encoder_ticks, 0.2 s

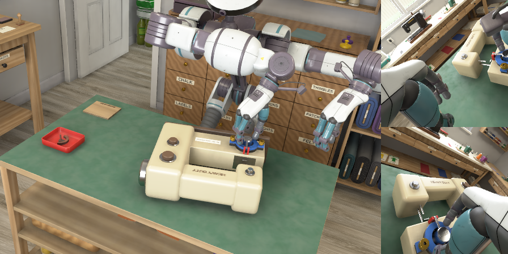R joints 145 -7 -93 85 76 -106 118, 689 277 138, 1 -1 -100, 85 -53 1, 28, tips 22 24 153, 22 90 155, 9 54 91. L joints 149 82 -91 101 98 -75 0, 688 518 204, -1 0 -100, -94 34 1, 30, tips 22 -32 153, 34 -83 155, 9 -83 155. Torso joints 278. Base. Camera 1873 537 874, -80 -31 -52, -41 91 8
3697,1972,987,3014,2916,841,3395,28,22,24,153,22,90,155,9,54,91,3746,2986,1018,3193,3160,1198,2044,30,22,-32,153,34,-83,155,9,-83,155,278,0,0,2048

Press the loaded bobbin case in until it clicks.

3706,1972,997,3006,2920,834,3385,27,22,25,153,22,90,155,9,55,92,3746,2987,1018,3193,3160,1198,2044,30,22,-32,153,34,-83,155,9,-83,154,278,0,0,2048
